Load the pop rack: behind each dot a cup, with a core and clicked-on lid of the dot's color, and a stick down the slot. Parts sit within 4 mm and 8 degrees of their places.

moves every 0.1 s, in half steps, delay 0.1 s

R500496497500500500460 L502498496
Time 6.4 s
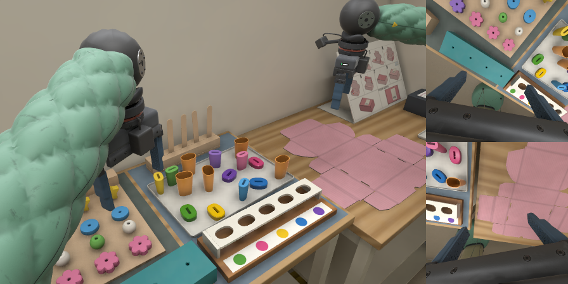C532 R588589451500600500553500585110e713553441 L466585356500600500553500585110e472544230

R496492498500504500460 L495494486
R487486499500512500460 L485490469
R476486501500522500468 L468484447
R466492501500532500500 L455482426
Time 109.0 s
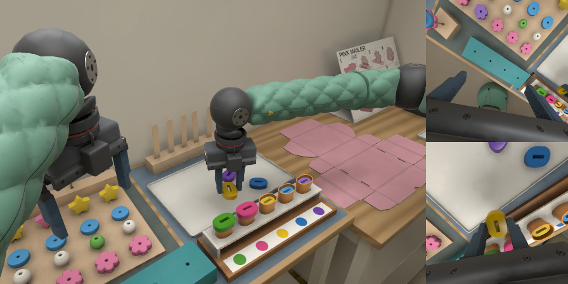C532 R509622397500600500599500517037e629572439 L455581339500600500553500585110e471543214

R528480491499538498500
R528484491500538500500
R528484491500540500500
R527486490500538500500
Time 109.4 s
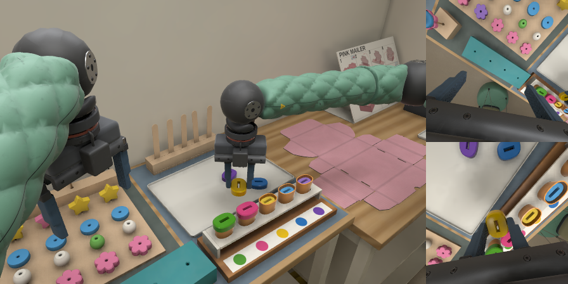C532 R515618396500600500599500488037e634571440 L455581339500600500553500585110e471543214

R527486490502538499500
R528488491502538499500
R527488490500538500500
R526490491500538500500
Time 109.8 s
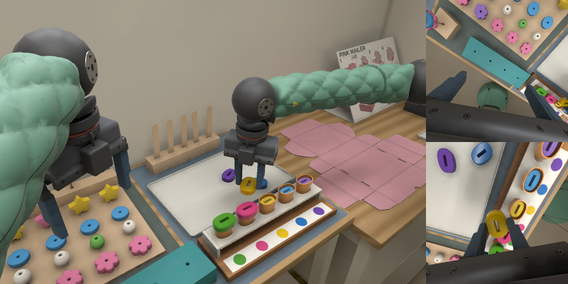C532 R521616394500600500592500461037e638571442 L455581339500600500553500585110e471543214

R526492491500538500500
R528496491500538500500
R528500491500538500500
R527506490500538500500
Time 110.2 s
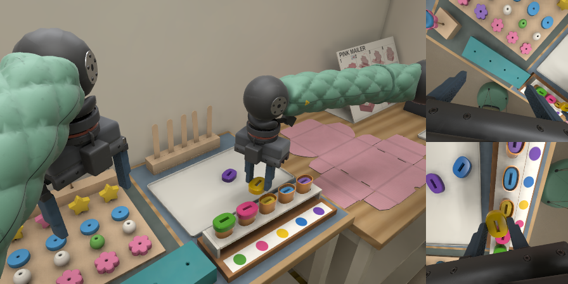C532 R526615393500600500578500437037e642572443 L455581339500600500553500585110e471543214

R526510491500536500500
R520516493500528500500
R511518494500516500500
R506512495500508500500
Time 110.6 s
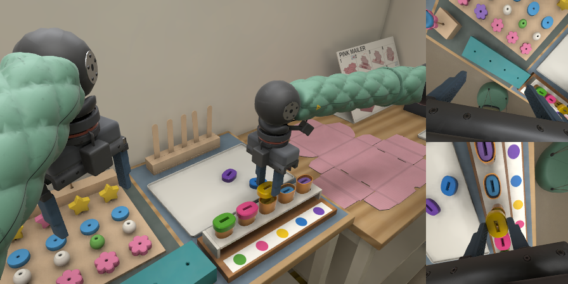C532 R531618392500600500559500420037e647574443 L455581339500600500553500585110e471543214

R502502496
hold
hold
R500504497500504500500
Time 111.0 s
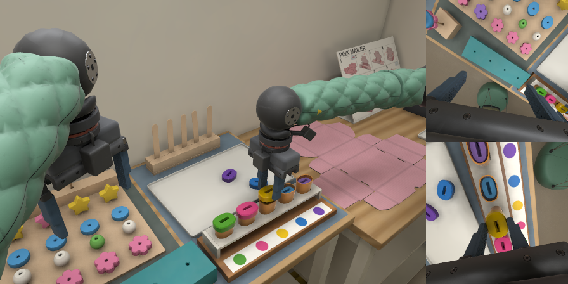C532 R532620391500600500557500417037e647575443 L455581339500600500553500585110e471543214

R502510499500508500500
R502516499
R502516499
R500516497
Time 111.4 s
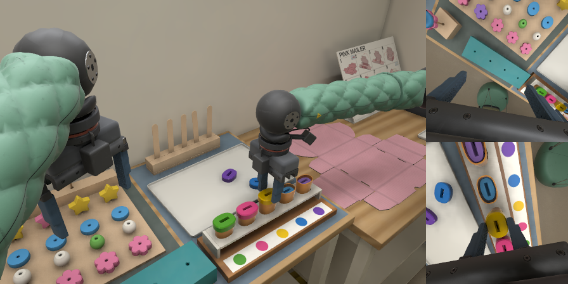C532 R532623391500600499554500416037e647576443 L455581339500600500553500585110e471543214

R500516497
R500518497
R500524497
R502524499
